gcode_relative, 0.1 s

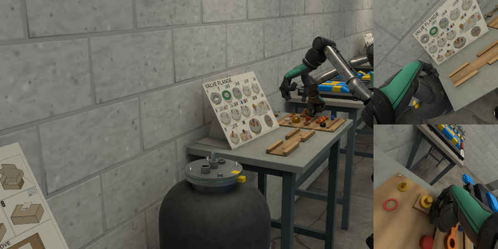R 609 -185 -1, 0 0 -100, 21 -98 0, 5, tips 17 32 106, 18 60 107, 6 44 71, -10 40 63, -21 39 57. L 339 399 231, 0 -1 -100, -99 -17 1, 44, tips 15 -17 125, 24 -76 125, 6 -77 125, -10 -40 66, -22 -39 60. Base. Camera -560 1796 567, 71 -66 -26, -69 -73 -3

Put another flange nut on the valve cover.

T1 G91 G1 X-0.2 Y-0.3 Z1.5 A0.0 B0.0 C0.0 S0.0
T1 M100 (little) 0.8 0.6 -1.6
T2 G91 G1 X0.0 Y0.0 Z0.0 A0.0 B0.0 C0.0 S44.1
